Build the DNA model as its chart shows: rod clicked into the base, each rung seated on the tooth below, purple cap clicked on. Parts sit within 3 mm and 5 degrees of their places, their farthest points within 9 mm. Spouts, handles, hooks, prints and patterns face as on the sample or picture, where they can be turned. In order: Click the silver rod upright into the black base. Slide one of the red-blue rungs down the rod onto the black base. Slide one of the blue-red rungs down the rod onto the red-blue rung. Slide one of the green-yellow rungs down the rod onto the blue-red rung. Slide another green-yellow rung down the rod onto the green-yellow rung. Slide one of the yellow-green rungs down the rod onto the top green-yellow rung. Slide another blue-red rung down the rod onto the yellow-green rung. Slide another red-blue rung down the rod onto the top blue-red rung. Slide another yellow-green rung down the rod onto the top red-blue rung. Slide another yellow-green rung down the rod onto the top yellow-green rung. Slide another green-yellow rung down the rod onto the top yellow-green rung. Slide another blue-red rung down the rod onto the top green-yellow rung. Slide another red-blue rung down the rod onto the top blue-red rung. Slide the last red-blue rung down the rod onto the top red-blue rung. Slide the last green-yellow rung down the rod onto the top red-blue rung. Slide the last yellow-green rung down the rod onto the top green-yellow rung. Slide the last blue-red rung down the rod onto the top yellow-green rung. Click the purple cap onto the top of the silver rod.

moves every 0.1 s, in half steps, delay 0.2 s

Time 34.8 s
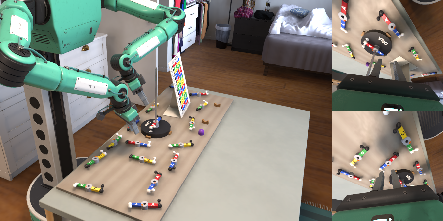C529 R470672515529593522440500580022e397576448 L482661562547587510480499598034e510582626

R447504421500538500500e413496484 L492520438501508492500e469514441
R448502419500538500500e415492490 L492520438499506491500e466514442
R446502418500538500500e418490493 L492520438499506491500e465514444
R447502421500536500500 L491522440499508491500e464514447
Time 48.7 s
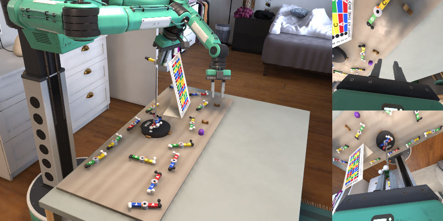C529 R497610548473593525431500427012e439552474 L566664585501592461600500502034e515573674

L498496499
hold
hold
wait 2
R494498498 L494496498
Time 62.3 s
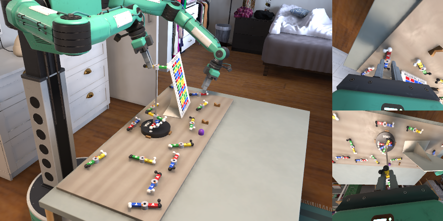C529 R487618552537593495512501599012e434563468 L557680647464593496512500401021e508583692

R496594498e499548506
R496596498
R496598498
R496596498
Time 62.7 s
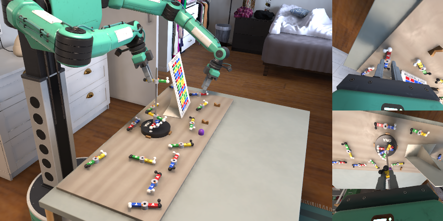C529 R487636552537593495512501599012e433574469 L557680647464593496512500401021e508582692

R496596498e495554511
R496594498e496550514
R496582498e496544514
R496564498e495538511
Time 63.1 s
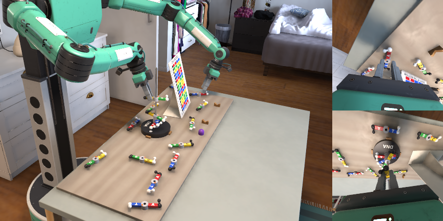C529 R487654552537593495512501599012e432583471 L557680647464593496512500401021e508582692

R497542497e499522508
R496526498
hold
R496500498500500500510
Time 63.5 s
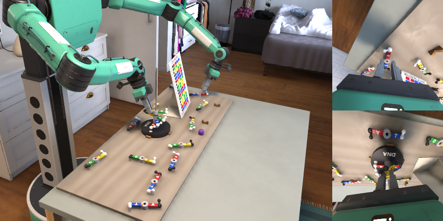C529 R487670552537593495511501599012e431591473 L557680647464593496512500401021e508582692

hold
hold
hold
R500496500
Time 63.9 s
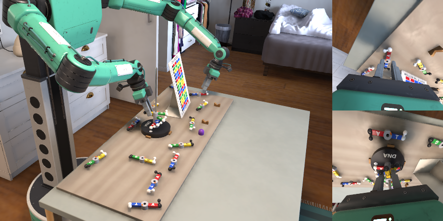C529 R486671552537593495511501599022e431591473 L557680647464593496512500401021e508582692

hold
R498496499
R496488498
R496476498
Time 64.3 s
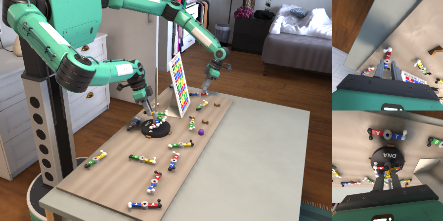C529 R487670552537593495511501599022e431591473 L557680647464593496512500401021e508582692

R496462500
R495454502
R490462509500494500500
R483474519500486500500
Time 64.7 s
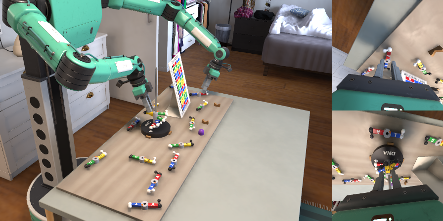C529 R486663552537593495511501599022e431588472 L557680647464593496512500401021e508582692

R474490530500478500500
R467502540500470500500e509498508
R463510545500466500500e512498512
R463514550501464498500e513502514
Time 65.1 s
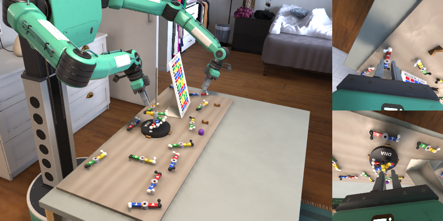C529 R482661558537593501496501600022e433586473 L557680647464593496512500401021e508582692

R467518551501464498500
R472520551500464500500
R480520550502464501500
R488520549502462501500
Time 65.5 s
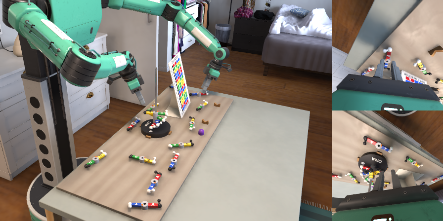C529 R476664569536593510470501595022e436588476 L557680647464593496512500401021e508582692

R496518549500462500500
R505518550500464500500e534488537
R515518552500464500500
R522518551500464500500
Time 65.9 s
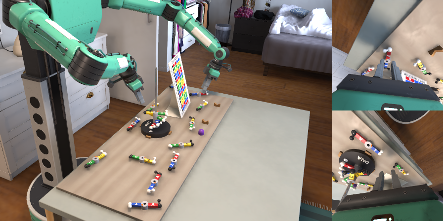C529 R475669580532593520446500584022e441588483 L557680647464593496512500401021e508582692

R526520550500464500500
R527524549500464500500
R523530543500468500500
R520532535501474498500
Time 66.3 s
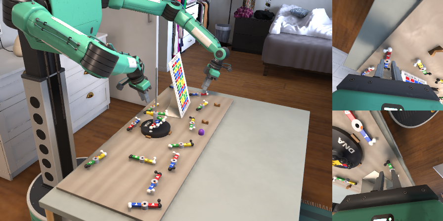C529 R481674591525593527425500567022e449586492 L557680647464593496512500401021e508582692

R510528522501484498500
R502522510500492500500e507506518
R499512502e506500511
hold
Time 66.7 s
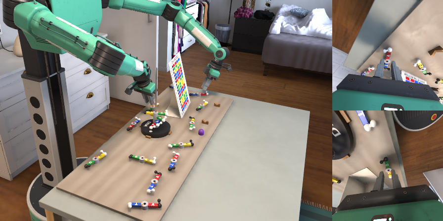C529 R484680596521593530417501556022e451587499 L557680647464593496512500401021e508582692

hold
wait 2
R496508498
R496520500
R497532501
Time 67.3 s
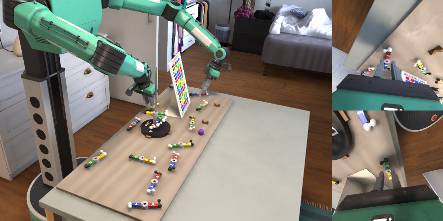C529 R484681596521593530417501556022e452588499 L557680647464593496512500401021e508582692

R498536499
R496530498
R496518498
R497508501
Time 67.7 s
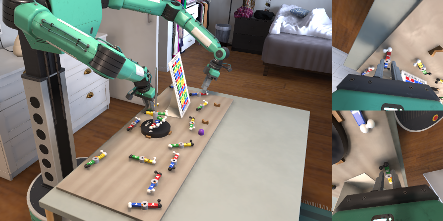C529 R484687596521593530417500556022e451592500 L557680647464593496512500401021e508582692

hold
hold
R498498499502500501479
hold
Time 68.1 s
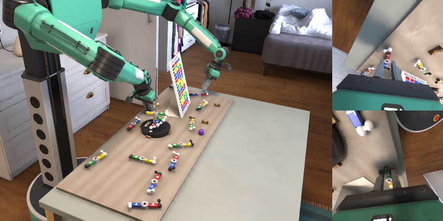C529 R484690596521593530417500556022e450594501 L557680647464593496512500401021e508582692

hold
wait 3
R496496498
R496486498
R496472498
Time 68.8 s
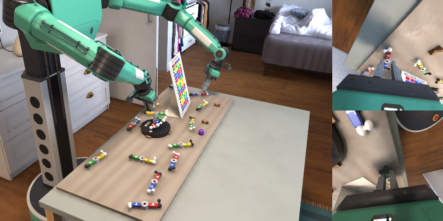C529 R484690596520593531417500556012e450594501 L557680647464593496512500401021e508582692

R498448495e508464491
R498428488500504500500e507448479
R500408476500508500500e502438466
R501398463500512500500e493436456
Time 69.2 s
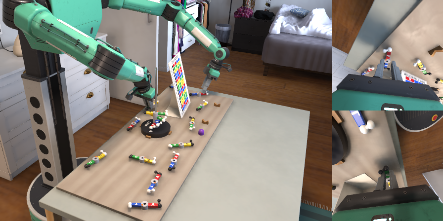C529 R484684596520593531417500556012e451590499 L557680647464593496512500401021e508582692

R503394453500514500500e487428449
R502394451500514500500e484426452
R500398450500516500500e479428452
R501398448500516500500
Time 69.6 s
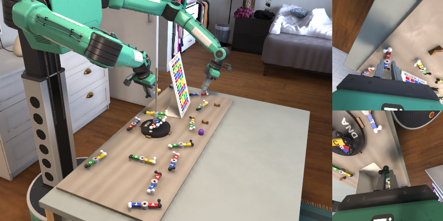C529 R485661588523593529423500563012e449572487 L557680647464593496512500401021e508582692

R501400446500516500500
R502398444500518500500
R500402445500518500500
R502398444500518500500e457432458
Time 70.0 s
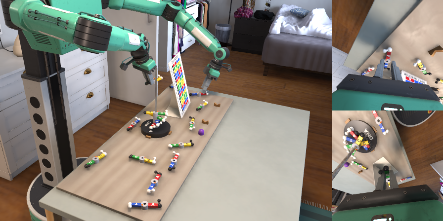C529 R485640576527593526431500572012e442558477 L557680647464593496512500401021e508583692

R501402442500516500500e455434463
R502404440500518500500e449440461
R501418442500516500500
R501432442500514500500
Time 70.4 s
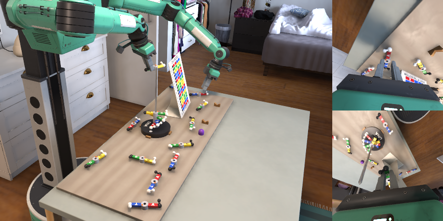C529 R486619564530593522441500581012e432544468 L557680647464593496512500401021e508582692

R502462444500512500500
R502490449500510500500
R500510465498506499500
R498518480498504499500
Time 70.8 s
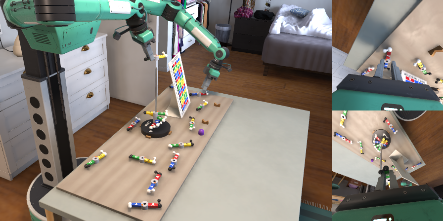C529 R487607552532593519449500586012e423540462 L557680647464593496512500401021e508582692

R497512492
hold
hold
hold
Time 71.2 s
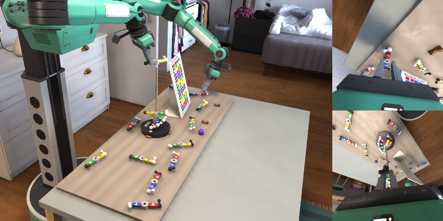C529 R487610549533593518451501587012e422542461 L557680647464593496512500401021e508582692

hold
R498506499
R498514499
R498520499
R498524499e507510503
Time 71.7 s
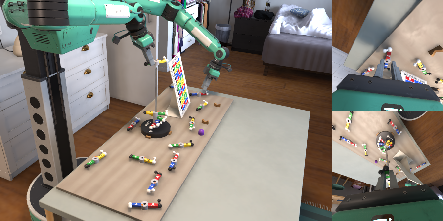C529 R487611549533593518451501587012e422542461 L557680647464593496512500401021e508582692

R498530499
R496538500
R496558498
R498576499
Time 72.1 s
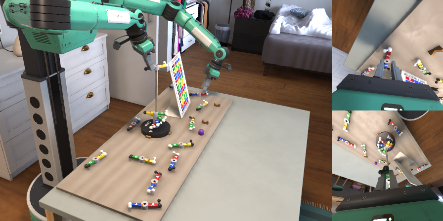C529 R488617549533593518451501587012e423544461 L557680647464593496512500401021e508582692

R498588499e514550504
R496594498e516550509
R496594498
R496596498
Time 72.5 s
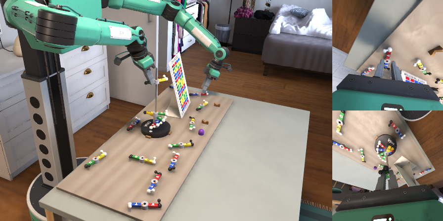C529 R488636549533593518451500587012e426556462 L557680647464593496512500401021e508582692

R498594499
R496590498
R496576498e508546512
R496560498
